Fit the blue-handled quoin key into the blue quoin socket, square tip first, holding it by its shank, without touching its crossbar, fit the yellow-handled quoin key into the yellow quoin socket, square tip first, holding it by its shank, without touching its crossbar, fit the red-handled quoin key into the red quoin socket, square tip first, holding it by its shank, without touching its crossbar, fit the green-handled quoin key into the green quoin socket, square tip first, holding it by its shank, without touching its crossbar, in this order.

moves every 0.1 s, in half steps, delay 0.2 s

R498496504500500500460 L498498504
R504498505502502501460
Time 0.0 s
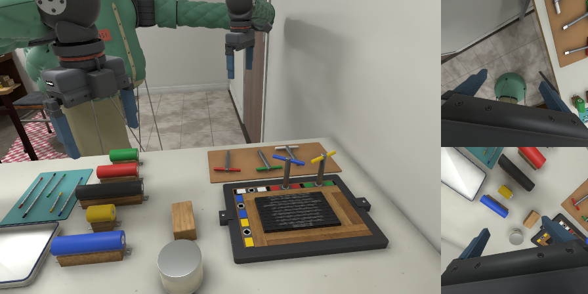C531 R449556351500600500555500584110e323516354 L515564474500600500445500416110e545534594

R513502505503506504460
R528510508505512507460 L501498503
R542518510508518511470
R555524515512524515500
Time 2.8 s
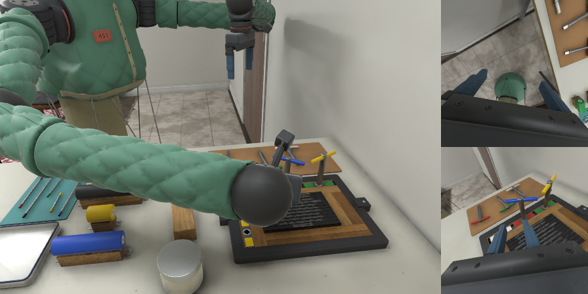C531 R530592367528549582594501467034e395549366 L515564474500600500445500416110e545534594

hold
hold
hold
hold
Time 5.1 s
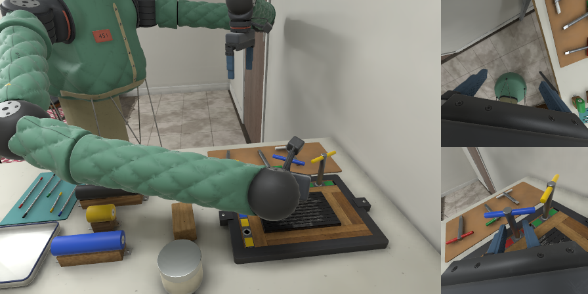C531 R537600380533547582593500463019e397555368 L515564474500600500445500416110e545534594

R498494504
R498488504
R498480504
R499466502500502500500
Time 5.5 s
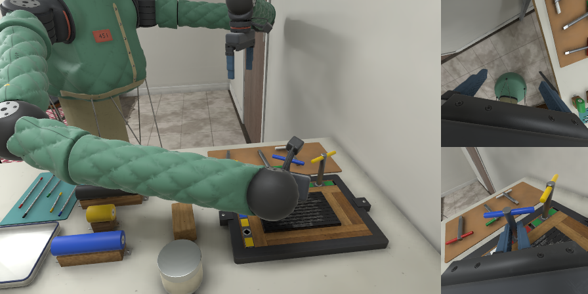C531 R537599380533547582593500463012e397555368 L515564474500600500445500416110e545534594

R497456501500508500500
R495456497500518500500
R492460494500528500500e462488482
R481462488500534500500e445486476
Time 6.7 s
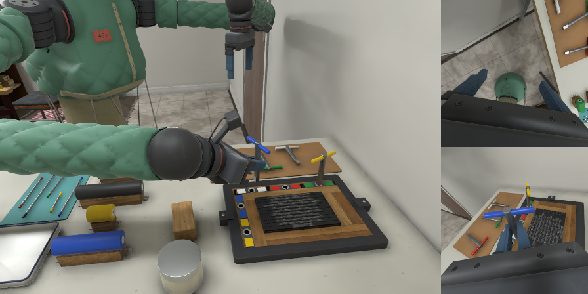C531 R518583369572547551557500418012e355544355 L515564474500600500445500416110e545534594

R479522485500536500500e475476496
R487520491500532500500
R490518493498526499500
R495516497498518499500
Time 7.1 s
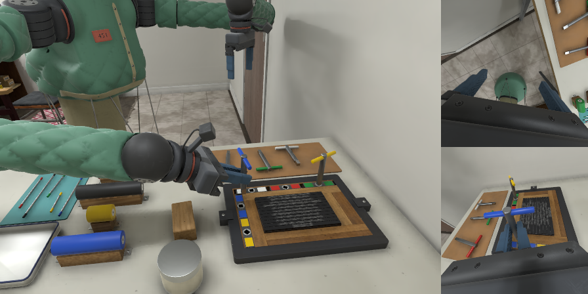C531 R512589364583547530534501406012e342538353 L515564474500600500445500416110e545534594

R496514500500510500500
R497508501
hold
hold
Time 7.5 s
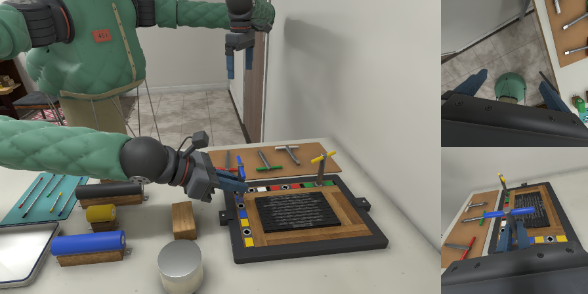C531 R510593363586547520523500403012e340533353 L515564474500600500445500416110e545534594

hold
hold
hold
R502494505
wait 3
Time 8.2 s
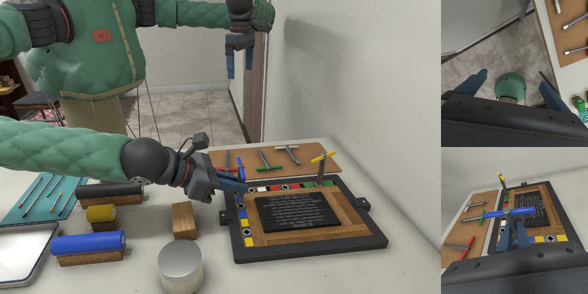C531 R511593363586547520523500403012e341533353 L515564474500600500445500416110e545534594

R498498504500502500500
R498500504497504501500
R500504504497506501500
R500506504
R500508504500502500500
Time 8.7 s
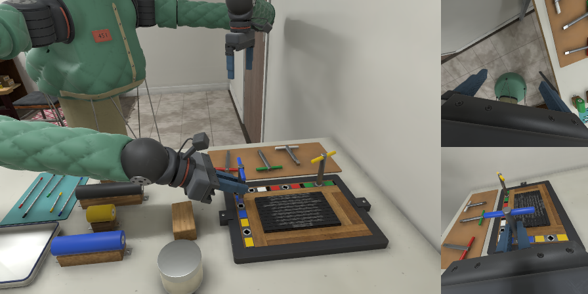C531 R511594363586547518521500402012e342531353 L515564474500600500445500416110e545534594

R497508505
R499506506500498500500
R500504504500494500500
R500504504500494500500
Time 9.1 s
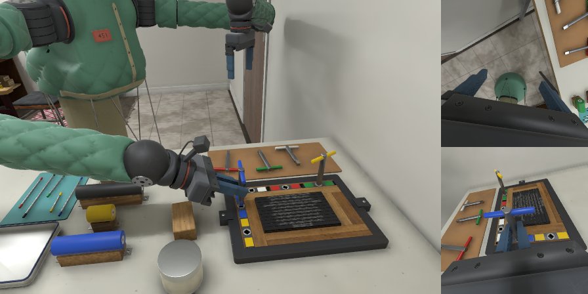C531 R511596363586547517520500402012e342531353 L515564474500600500445500416110e545534594

R498508504500498500500
R500508504498502499500
R500506504
R500502504500502500500
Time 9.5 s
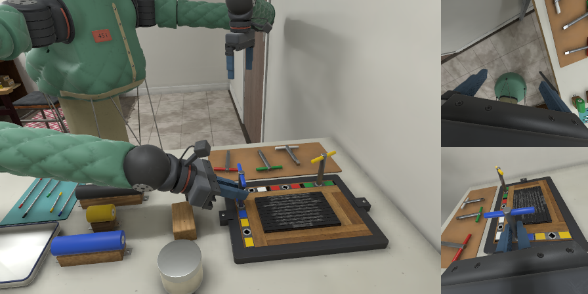C531 R511599363586547520523500403012e342535353 L515564474500600500445500416110e545534594

R498502504
hold
hold
R500496504500500500500
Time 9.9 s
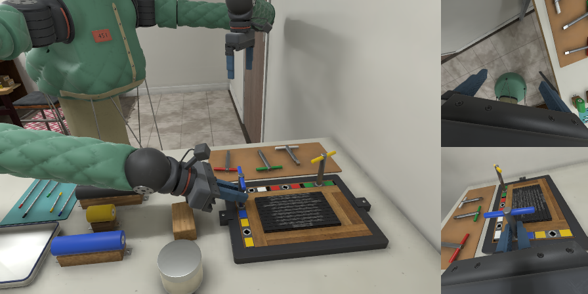C531 R511600363586547519521500402012e342535353 L515564474500600500445500416110e545534594

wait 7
R500496504500500500522
hold
hold
hold
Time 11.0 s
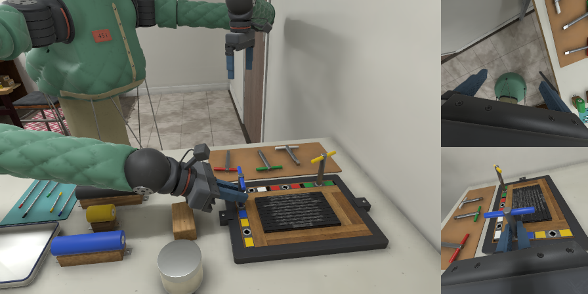C531 R511600363586547519521500402012e342535353 L515564474500600500445500416110e545534594

R498494504
R488492501499500502500
R478486500
R461472498
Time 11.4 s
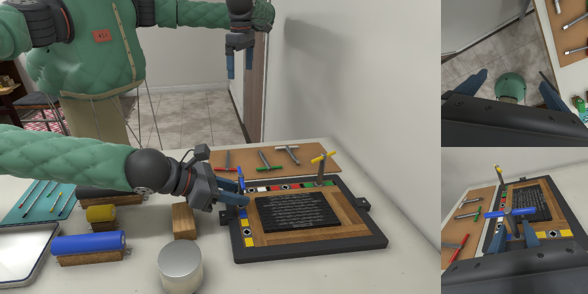C531 R511600364586547519521500402034e341535353 L515564474500600500445500416110e545534594

R446460499
R455444513500504500500e462478500
R479434532500508500500e488464498
R501430546500512500500e506460497
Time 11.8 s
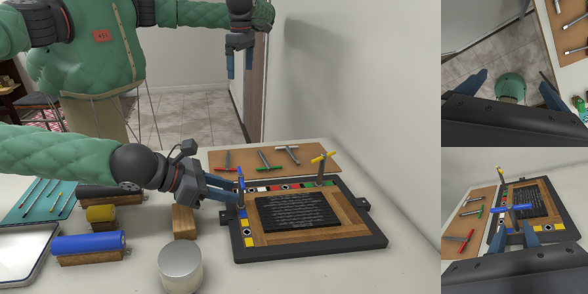C531 R502594362586547518521500402034e332531353 L515564474500600500445500416110e545534594

R518444548499512502500e522492498
R530454547500514500500e532522499
R538464544500514500500e541536499
R557470543500518500500e565546500
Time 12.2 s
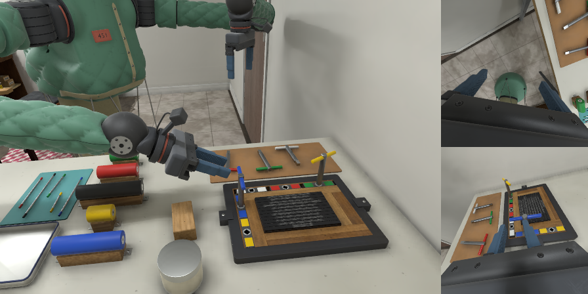C531 R502583369587548513514500401034e331526353 L515564475500600500445500416110e545534594

R582482547500520500500e596554502
R601502543498520499500e620562508
R605520532498518499500e623562514
R603538519501518498500e618566520
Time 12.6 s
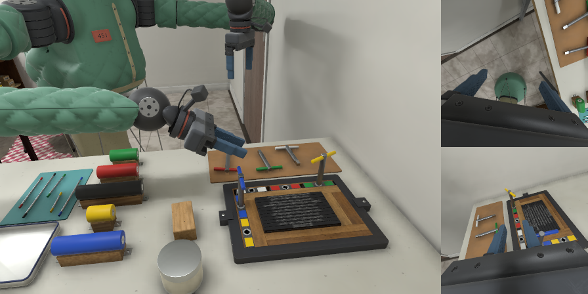C531 R516578379588548501501500400034e348537353 L515564474500600500445500416110e545534594

R596546511501516498500e611562526
R585548506498512499500
R572542504498510499500 L496496503
R549534501500510500500
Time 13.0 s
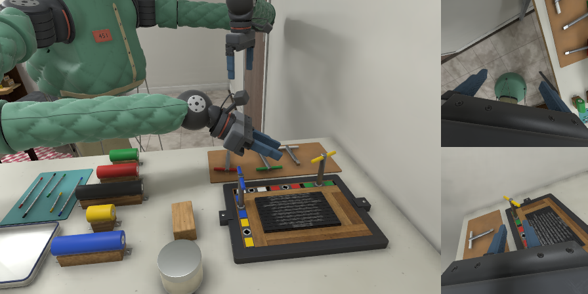C531 R537586382588547491489500401034e368549358 L515564474500600500445500416110e545534594

R533520501500508500500
R513510500 L499496502
R505500503498502499500
R499496502
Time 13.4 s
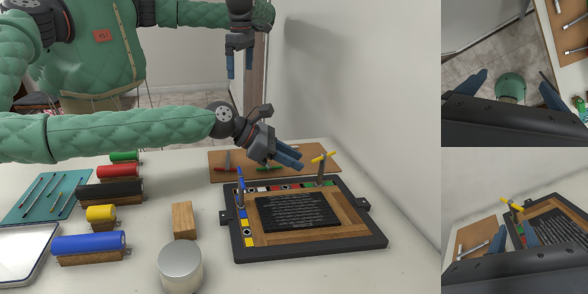C531 R547593382587548486484500401034e376554361 L515564474500600500445500416110e545534594

hold
hold
R499498502 L501498503
hold
R498500499
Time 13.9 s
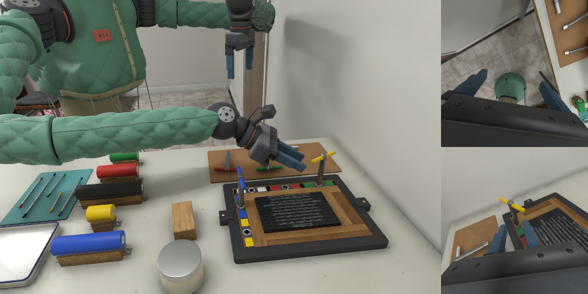C531 R547593382587547485483500401034e376555361 L515564474500600500445500416110e545534594

hold
hold
hold
R513504500
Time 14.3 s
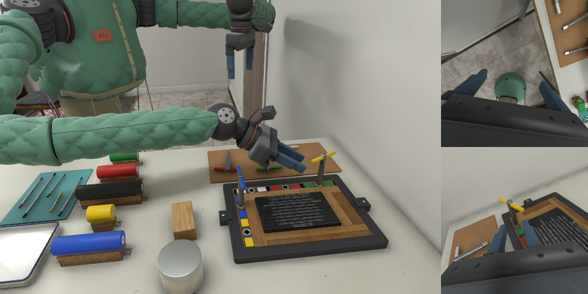C531 R547593382587547485483500401034e376555361 L515564474500600500445500416110e545534594

R531514496e543504513
R548524493500498500500e558506519
R555526494e565510522 L499498502
R544522498e554512521
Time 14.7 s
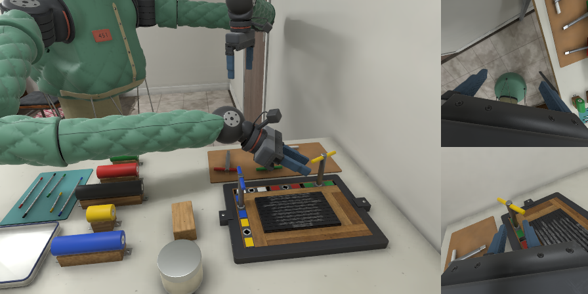C531 R551595381587547485483500401034e379556362 L515564474500600500445500416110e545534594

R528512499
R510500498
hold
R499496502
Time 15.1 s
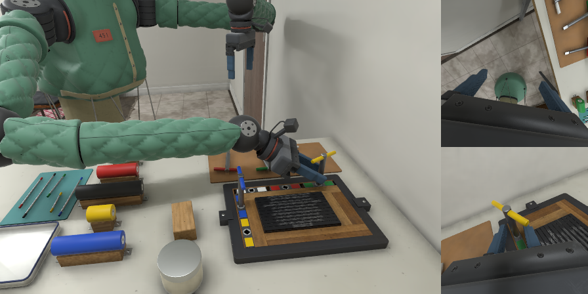C531 R559600379587547486484500401034e387557365 L515564474500600500445500416110e545534594

L497498501
R499498502500500500466
hold
L499496502
hold
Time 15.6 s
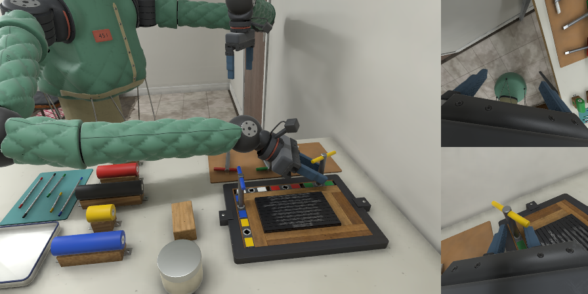C531 R559600380587547486484500401034e388557365 L515564474500600500445500416110e545534594

hold
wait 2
R499490502
R497480501
R497464501
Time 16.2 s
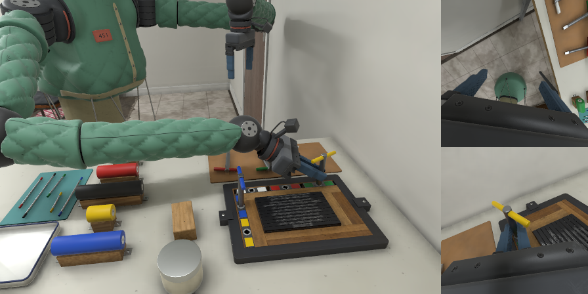C531 R559600380587547486484500401012e388557365 L515564474500600500445500416110e545534594

R492452498
R478446482500494500500e492454485
R460446464500490500500e470440475
R446450438500486500500e457430471
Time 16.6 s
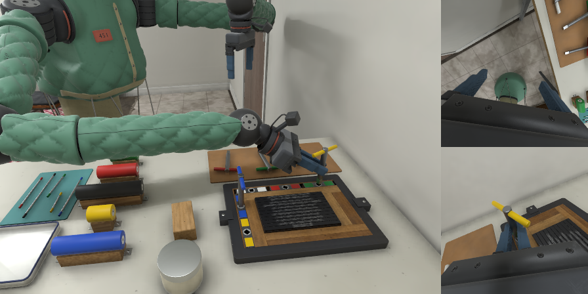C531 R559593379587547486484500401012e386552363 L515564474500600500445500416110e545534594

R437460429500484500500e449426472
R435466421501484498500e450416474
R434470423500484500500e456412480
R432474427500486500500e458434485
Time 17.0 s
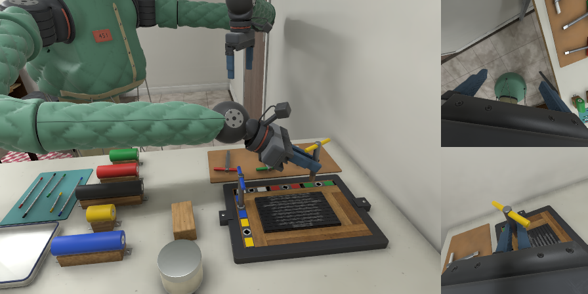C531 R550586369588547493493500400012e376541358 L515564474500600500445500416110e545534594

R431478433500488500500e454480490
R423490440500488500500e436530494
R415500447500488500500
R414514462500490500500
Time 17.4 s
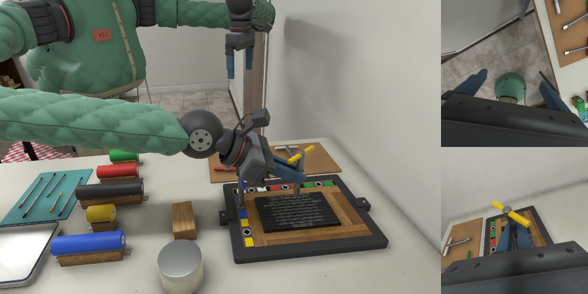C531 R536581353588547502502500400012e363528354 L515564474500600500445500416110e545534594

R415528477500494500500
R433540495500496500500
R449544503
R473538509500498500500
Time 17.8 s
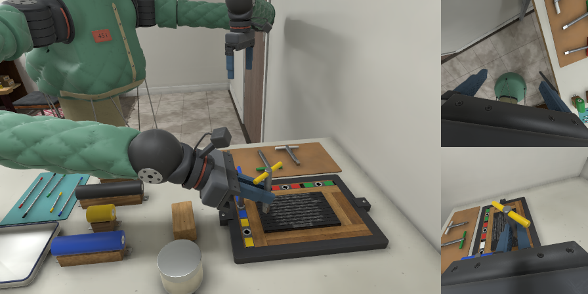C531 R517585344588547508509500400012e343536353 L515564474500600500445500416110e545534594

R487528507
R497514505
R498502504
hold
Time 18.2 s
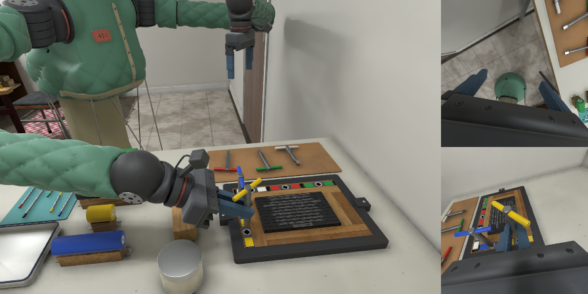C531 R512593344588547509510500401012e340540354 L515564474500600500445500416110e545534594

hold
hold
hold
hold
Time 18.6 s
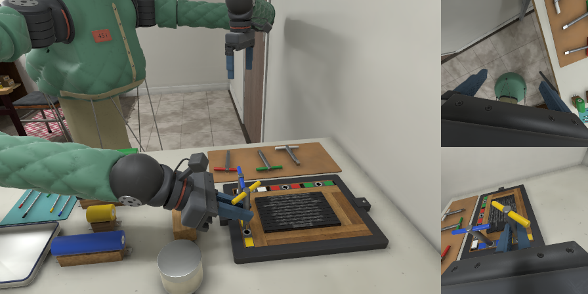C531 R512594344588547509510500401012e340540354 L515564474500600500445500416110e545534594

R503494508
hold
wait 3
R499498502
R501504503500502500500
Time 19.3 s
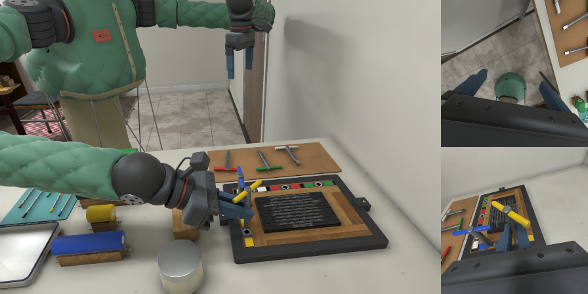C531 R512593344588547509510500401012e340540354 L515564474500600500445500416110e545534594

R500506504
R500506504498502499500
R498506504
R498506504
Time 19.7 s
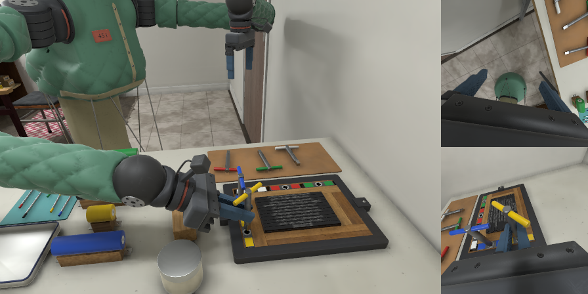C531 R512595344588547508509500400012e341540354 L515564474500600500445500416110e545534594

R498506504500496500500
R500504504500494500500
R500504504
R500508504500500500500
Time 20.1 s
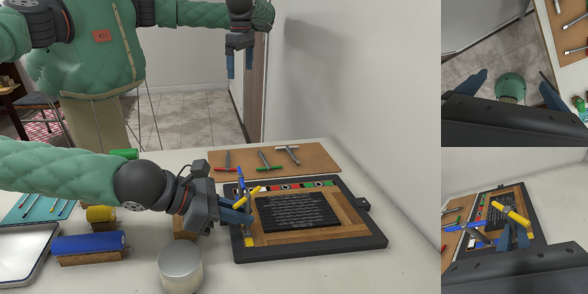C531 R512597344588547509511500401012e341541354 L515564474500600500445500416110e545534594

R500508504
R500506504
R500502504500502500500
R500498504
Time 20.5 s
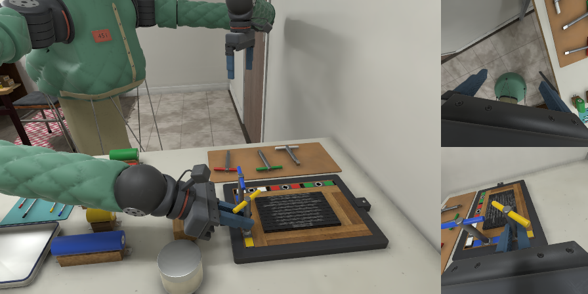C531 R512600344588547510511500401012e341543354 L515564474500600500445500416110e545534594

hold
hold
R500498504500500500522
hold
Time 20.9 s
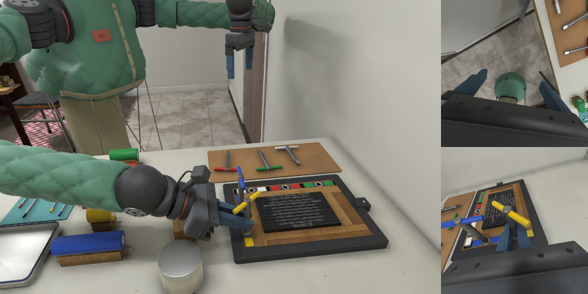C531 R512600344588547509510500401012e341543354 L515564474500600500445500416110e545534594

hold
hold
R496492503
R486486502
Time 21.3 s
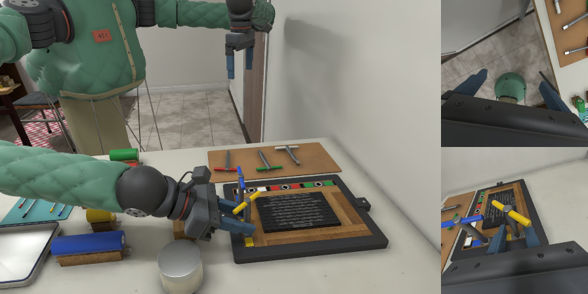C531 R512600344588547509510500401034e341543354 L515564474500600500445500416110e545534594

R469480500
R449470498500498500500
R429460502499496502500e447490502
R410454505501490503500e427488505
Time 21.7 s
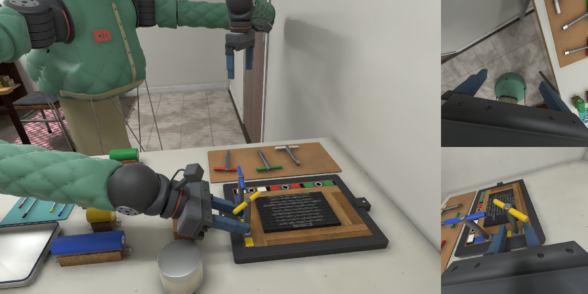C531 R507598344588547509511500401034e335542354 L515564474500600500445500416110e545534594

R404456516500482504500
R409470527498472508500
R427482541497464510500
R450492549496462512500
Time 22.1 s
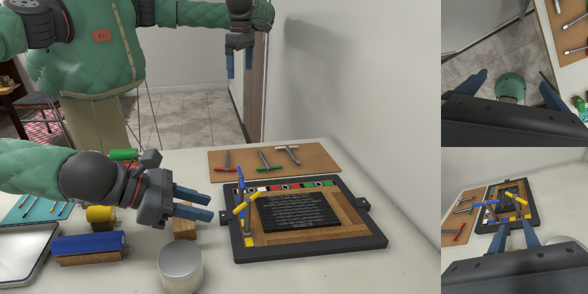C531 R490590345586549516519500402034e322538355 L515564474500600500445500416110e545534594

R464498553496460512500 L501500503
R478502556496460512500
R486504558494462511500
R493500562493460510500
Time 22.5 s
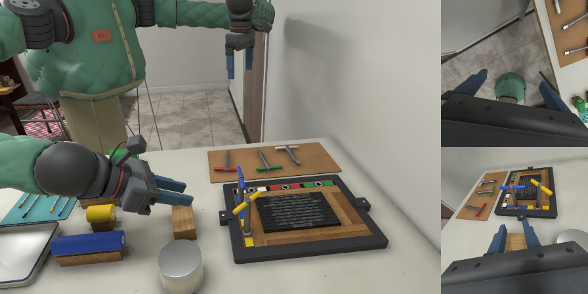C531 R480590354575556536544500410034e315538357 L515564474500600500445500416110e545534594

R498500564493460510500
R507498569494462508500e561508491 L499496502
R512494572494462508500
R521488576491462509500
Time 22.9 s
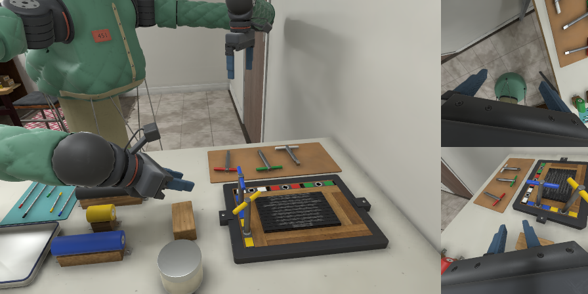C531 R479590366559563551566499425034e321540356 L515564474500600500445500416110e545534594

R528486580491462509500
R543482587492462507500
R553484586490460506500e618506498 L498498504
R561498579488462505500
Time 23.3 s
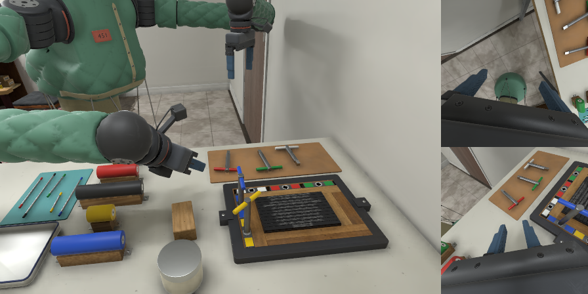C531 R485588384538569562585500448034e338541354 L515564474500600500445500416110e545534594

R563516566488462505500
R554536557489462503500
R541542546490464502500
R527536539490470502500
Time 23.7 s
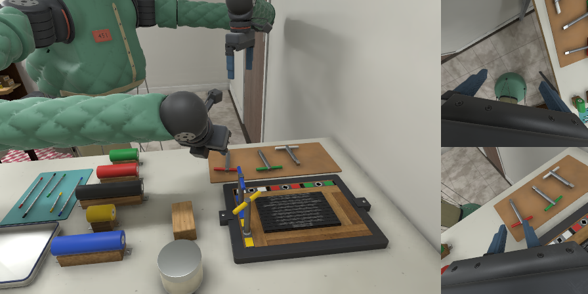C531 R498592398517575564596500474034e361543355 L515564474500600500445500416110e545534594

R516524535493476501500
R506512528493482501500
R500504518496490500500
hold
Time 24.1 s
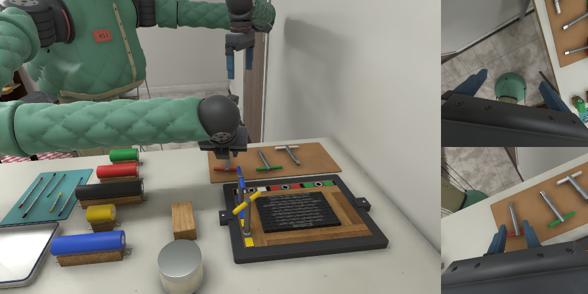C531 R502598404505578562600500492034e373545358 L515564474500600500445500416110e545534594

R500498504500498500500
hold
hold
R499496502
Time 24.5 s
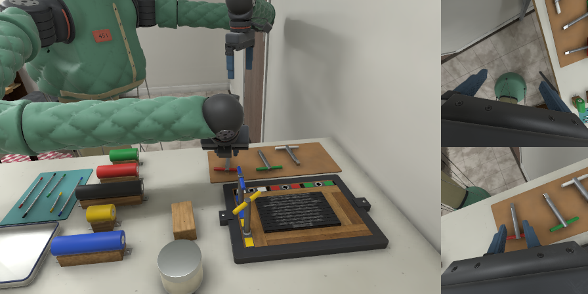C531 R502598405504579562600500494034e374545358 L515564474500600500445500416110e545534594

hold
R497496501
R496496500
hold
hold
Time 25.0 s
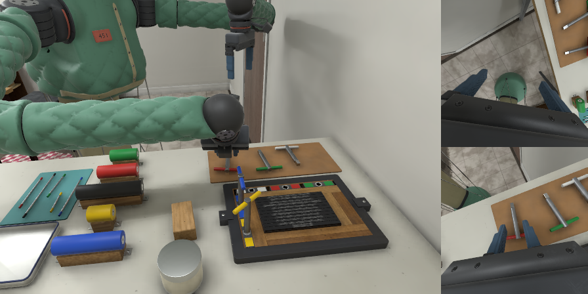C531 R502598405504579562600500494034e374545358 L515564474500600500445500416110e545534594

hold
R501510512e518504505
R500524522
R500536534
R501540537
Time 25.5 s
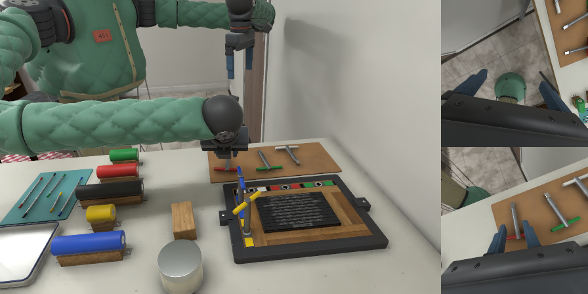C531 R502601407504579562600500494034e374545358 L515564474500600500445500416110e545534594

R502534530
R500520518
R500506509
hold
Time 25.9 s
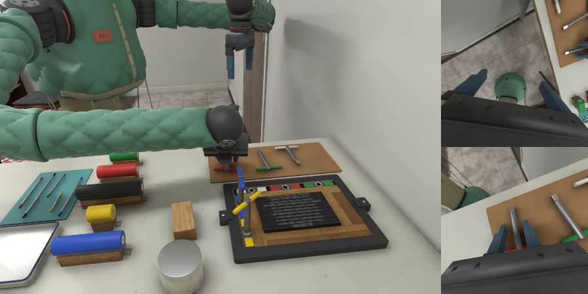C531 R502608412504579562600500494034e375549359 L515564474500600500445500416110e545534594

R499496502
hold
R499496502497500501466
hold
R499496502500500500500
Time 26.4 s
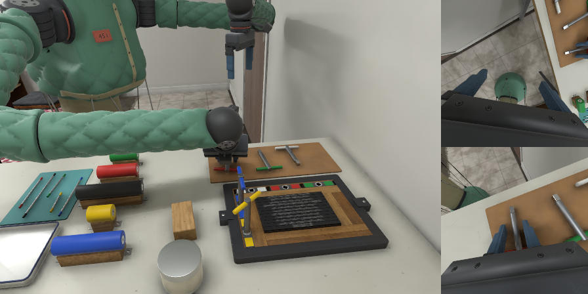C531 R502608413504579561600500494034e375549359 L515564474500600500445500416110e545534594

hold
hold
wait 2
R499490502
R499482502498502499500
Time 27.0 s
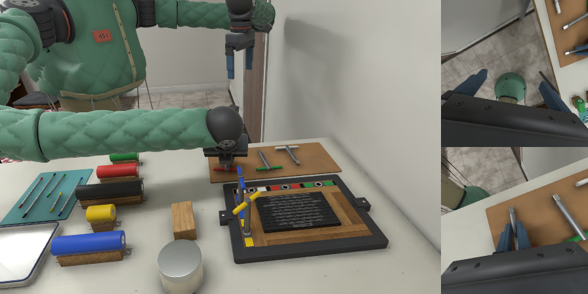C531 R502608413504579561600500494012e375549359 L515564474500600500445500416110e545534594

R502474501493502501500
R504470497486504502500
R505470494478504502500
R507472490472506501500
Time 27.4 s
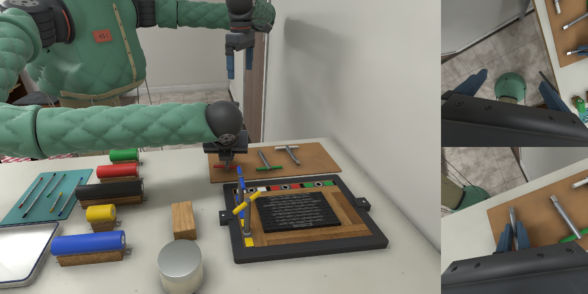C531 R502604412504582557600500492012e376546359 L515564474500600500445500416110e545534594

R511470488467508503500
R513472484464510504500
R516472481464510504500
R518474482463510506500e549456510
